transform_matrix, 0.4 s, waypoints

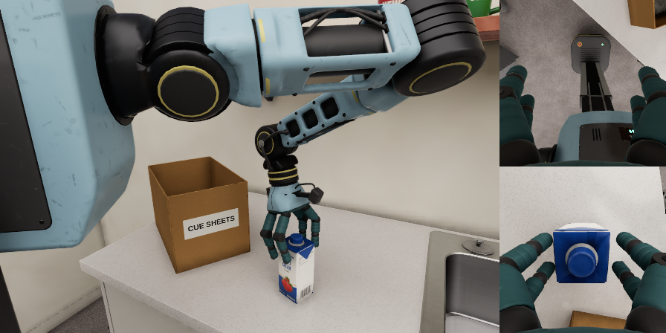R 261 -399 112, -19 -13 -97, -56 83 0, 65, tips 19 -39 131, 19 43 131, -19 43 131, -19 -41 131. L 319 90 483, 0 0 -100, 0 -100 0, 112, tips 19 66 131, 19 -66 131, -19 -66 131, -19 66 131. Camera -282 -272 454, 95 -7 -29, -8 -100 -4
right matrix: -0.807 -0.559 -0.189 0.261 -0.545 0.829 -0.126 -0.399 0.228 0.002 -0.974 0.112; gripper: 0.065; thumb: 0.019 -0.039 0.131; index: 0.019 0.043 0.131; middle: -0.019 0.043 0.131; ring: -0.019 -0.041 0.131
left matrix: 1.000 0.002 -0.001 0.319 0.002 -1.000 0.001 0.090 -0.001 -0.001 -1.000 0.483; gripper: 0.112; thumb: 0.019 0.066 0.131; index: 0.019 -0.066 0.131; middle: -0.019 -0.066 0.131; ring: -0.019 0.066 0.131

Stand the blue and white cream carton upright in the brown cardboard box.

right matrix: -0.807 -0.560 -0.189 0.261 -0.545 0.829 -0.126 -0.399 0.227 0.002 -0.974 0.112; gripper: 0.053; thumb: 0.019 -0.032 0.131; index: 0.019 0.037 0.131; middle: -0.019 0.036 0.131; ring: -0.019 -0.034 0.131
left matrix: 1.000 0.002 0.000 0.319 0.002 -1.000 0.000 0.091 0.000 0.000 -1.000 0.483
